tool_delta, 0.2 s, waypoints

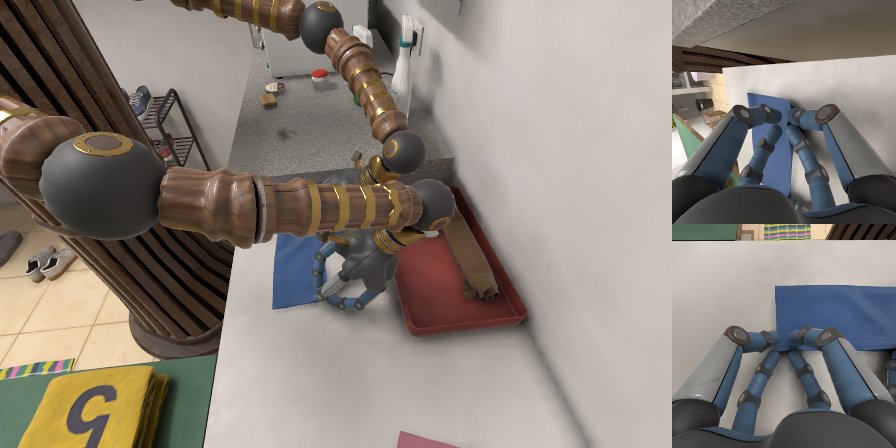R -46 570 338, -62 78 -6, 49 44 75, 25, tips 0 -22 179, 22 0 179, 0 22 178, -22 0 178. L -63 568 533, -62 78 12, 57 33 75, 17, tips 0 19 178, 18 0 178, 0 -18 178, -17 0 178. Base. Camera 1419, -4 74 68, 100 5 0

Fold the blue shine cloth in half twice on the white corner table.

R495504495497497500501t500499500i501500500m500500500r500499499 L496504495498498500504t500503500i504500501m500496501r495500501 B500500500
